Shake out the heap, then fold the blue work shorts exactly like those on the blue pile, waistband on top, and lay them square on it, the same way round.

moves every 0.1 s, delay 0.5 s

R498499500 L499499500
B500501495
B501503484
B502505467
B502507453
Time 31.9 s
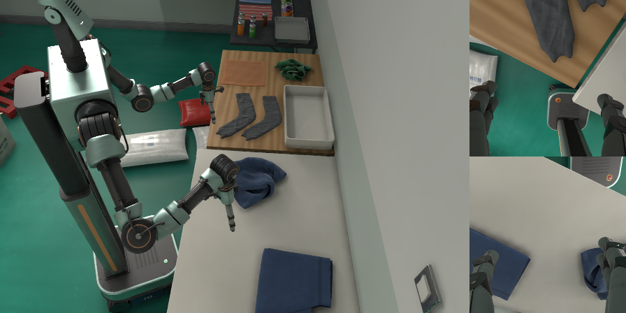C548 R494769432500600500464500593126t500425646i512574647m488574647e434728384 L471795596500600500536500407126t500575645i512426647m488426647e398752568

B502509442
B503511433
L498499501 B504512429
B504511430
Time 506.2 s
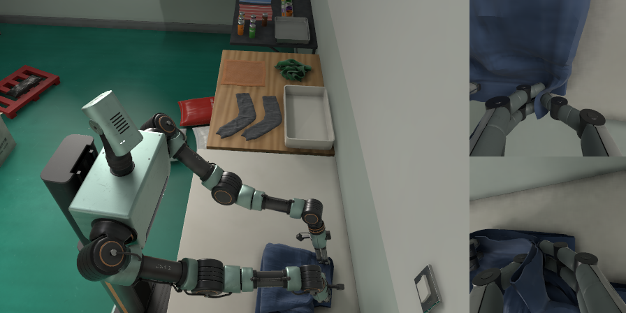C548 R585818378540590517493522403000t500483644i512498646m488500645e482760367 L590818411532590471524522595000t500499642i512488648m488484645e495762452

R499505499499501500500 L499506501
R498497500500500500500 L499497500500500500500
R498495500 L499495501
R498498499
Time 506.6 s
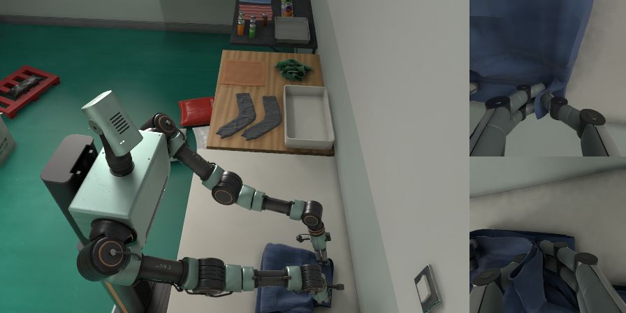C548 R585820378540590515492520402000t500483644i512498646m488500645e482759367 L591820411532590472524521595000t500499642i512488648m488484645e495761451

hold
hold
hold
Rt500526487i500480487m500481489 Lt500480486i500528486m500516493
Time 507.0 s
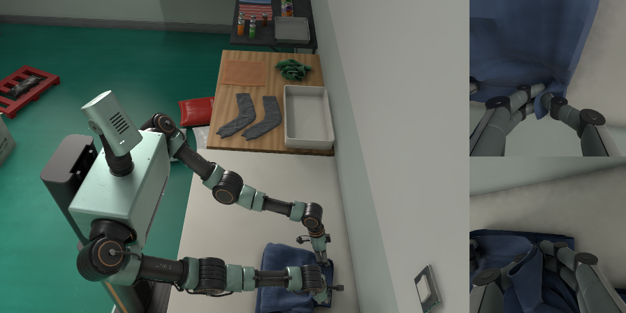C548 R586821378540590515492520402000t500483644i512498646m488500645e483758367 L591821411533590473524520595000t500499642i512489648m488484645e496760451

R498499499t500516493i500494494m500494495 Lt500493495i500516492m500508497
Rt500497500i500518501m500517501 Lt500518503i500494498m500493501
Rt500484502i500528501m500530502 Lt500532504i500480499m500484502
R498499499499500500500t500481502i500527501m500531501 Lt500533503i500477499m500482501
Rt500483502i500525501m500524501 L498499500t500525501i500477499m500487501
Rt500493500i500514500m500518500 Lt500510500i500483499m500494500
Rt500499500i500507500m500514500 Li500495500m500499500
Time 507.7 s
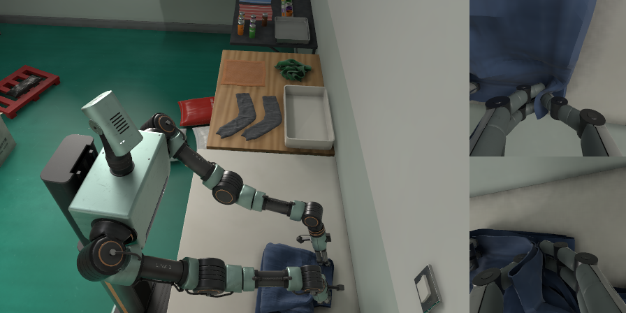C548 R586821378540590516492520402000t500483644i512498646m488501645e483758367 L591821411533590472524520595000t500499642i512488648m488484645e496761451

Rm500511500 Lt500499500i500502501
Rm500509500 Li500505501
Rm500506501 L498499500501500500500
R498499499499501500500m500504501 L499499501
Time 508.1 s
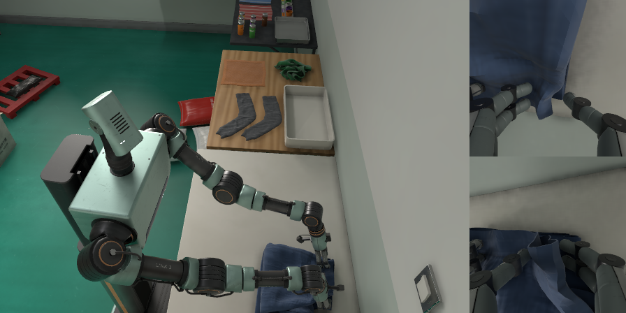C548 R585821378540591515492519402042t500467645i512526646m488527646e483758367 L591821412533590473524520595046t500532645i512469646m488468646e496761452

R498499498497502500500m500502501 L499498502502499499500
R498499497496502501500m500500501 L499498503502499499500i500501500
R498498497497501501500m500500501 L498499502502499500500
R498498496497501500500m500500501 L499499503502499500500
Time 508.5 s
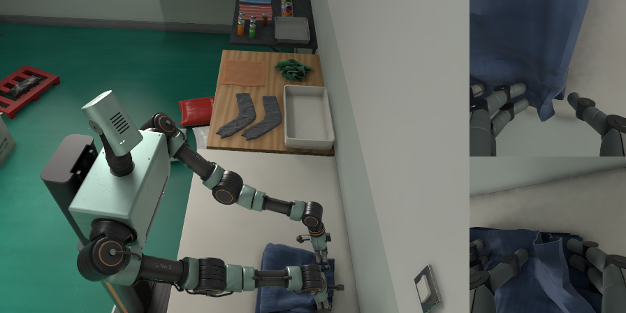C548 R585821378540591515492519402052t500466645i512533647m488537646e483758367 L591821412533590473524520595052t500535645i512465647m488467646e496761452

R498499496497502500500m500499500 L499499503502499499500
R497499496497502501500m500499500 L499499504502499499500
R497498496496501501500m500498500 L499499504503499500500i500501500
R497498495496501500500 L500498504
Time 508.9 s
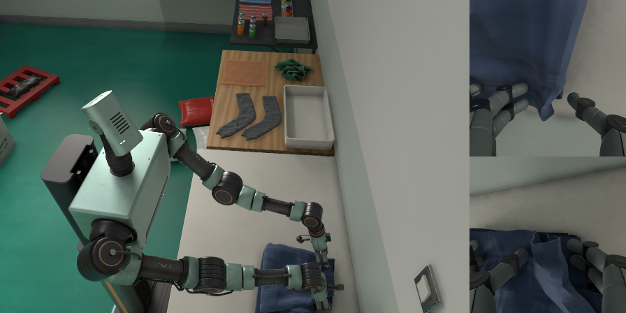C548 R585821377539591511490516402052t500466645i512533647m488537646e483758368 L591821412533591475523518596051t500535645i512466647m488467646e495761451

R498499495497501500500m500498500 L499498504502499499500
R497500494497502501500 L499499505503499499500i500502500
R497499493496502501500 L499499505
R497499493496501500500 L500499505502499499500
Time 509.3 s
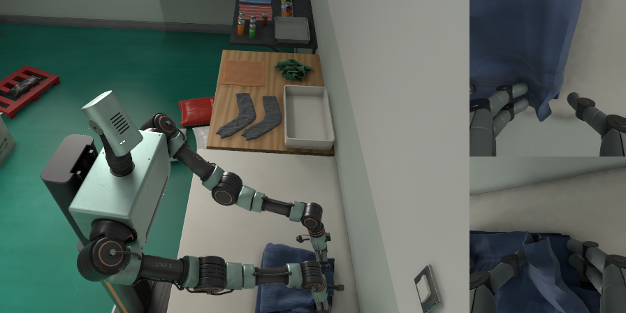C548 R585821375539592506488511401052t500466645i512533647m488536647e483758368 L591821413534591478522515596051t500535645i512466647m488467646e495761451

R497500492497501500500 L500500507503499499500
R496501492497501501500 L500499506503499500500
R496501491496502501500 L500499507503499500500
R496501491496502500500 L500499507503499499500
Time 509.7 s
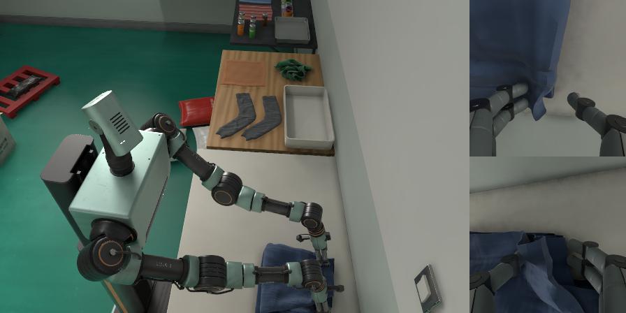C548 R585821373538593500486506401050t500466645i512533647m488533647e483758368 L591821415535592482520511597051t500534645i512466647m488467646e495761450

R496501491497501500500 L499500508502499499500
R496500490497501501500t500502500 L499499508502499500500i500503499
R497500490497501501500 L500500509502499500500
R497500491t500503500m500502500 L501499507502499499500
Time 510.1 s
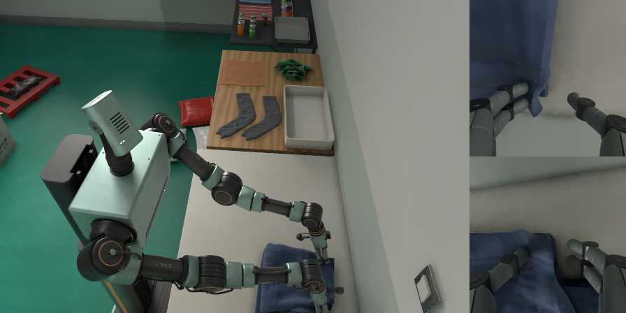C548 R584821370537593495484501401050t500465645i512533647m488532647e483758368 L592821418535592486519508598050t500534645i512467647m488467646e495761451

R496500490498501500500 L500500507502499499500m500501500
R496499489498501500500 L500499507502499500500i500502500
R496499488498501500500m500501500 L500499508502499500500
R496499488498501500500t500503500m500499500 L500498509502500499500i500502500
